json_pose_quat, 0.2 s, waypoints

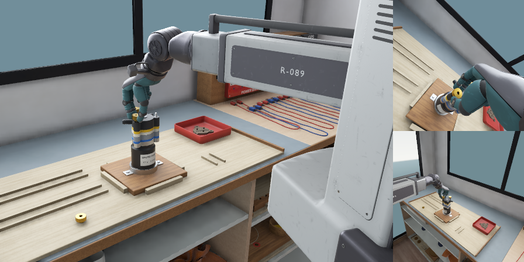R 594 348 200, -1 0 -100, 92 40 -1, 17, tips 15 31 121, 23 62 122, 6 64 122, -8 28 67, -16 30 58. Base. Camera -399 533 572, 87 -31 -38, -32 -95 3
{"arm": {"position": [0.594, 0.348, 0.200], "rotation": [0.005, -0.548, -0.836, 0.006], "gripper": 0.017, "thumb": [0.015, 0.031, 0.121], "index": [0.023, 0.062, 0.122], "middle": [0.006, 0.064, 0.122], "ring": [-0.008, 0.028, 0.067], "little": [-0.016, 0.030, 0.058]}, "base": [0.000, 0.000, 0.000]}

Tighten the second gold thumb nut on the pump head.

{"arm": {"position": [0.596, 0.349, 0.202], "rotation": [-0.004, -0.740, -0.673, 0.003], "gripper": 0.002, "thumb": [0.017, 0.045, 0.116], "index": [0.022, 0.057, 0.120], "middle": [0.006, 0.057, 0.120], "ring": [-0.008, 0.028, 0.064], "little": [-0.016, 0.031, 0.057]}}
